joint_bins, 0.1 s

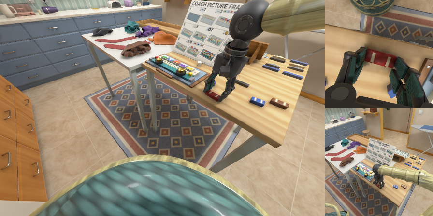R joints 145 31 58 121 -48 -72 98, 526 -43 844, 0 0 -100, 48 88 -1, 61. Torso joints 285. Base. Camera 110 30 1135, 62 25 -74, 38 -92 0

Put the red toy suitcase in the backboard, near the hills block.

129 128 128 127 129 127 127 116 128 128 128 128
